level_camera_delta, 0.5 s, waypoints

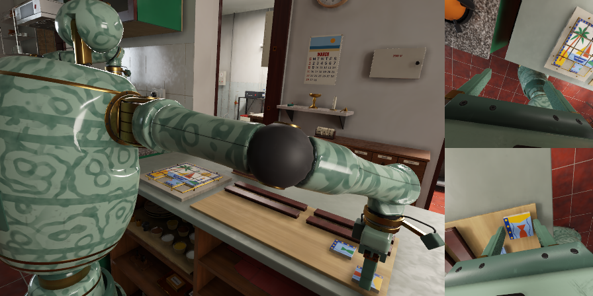R 340 386 455, 0 100 0, -63 0 -77, 59. L -454 118 1089, 0 100 0, 85 0 -53, 110. Base. Camera 413, 1 26 97, 100 -6 0

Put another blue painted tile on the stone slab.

R500499500500501500486 L500500500
